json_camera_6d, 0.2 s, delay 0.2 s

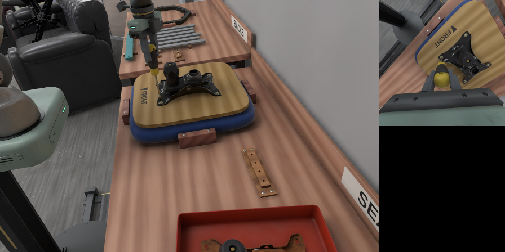R -119 -227 965, 12 81 58, 51 -55 66, 31. Base. Camera 624, -11 -81 -58
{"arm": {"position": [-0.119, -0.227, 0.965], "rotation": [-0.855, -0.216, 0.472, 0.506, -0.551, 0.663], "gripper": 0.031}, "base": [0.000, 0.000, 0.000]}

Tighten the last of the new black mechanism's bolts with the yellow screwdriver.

{"arm": {"position": [-0.120, -0.227, 0.965], "rotation": [-0.905, 0.326, -0.274, -0.410, -0.496, 0.765], "gripper": 0.021}, "base": [0.000, 0.000, 0.000]}
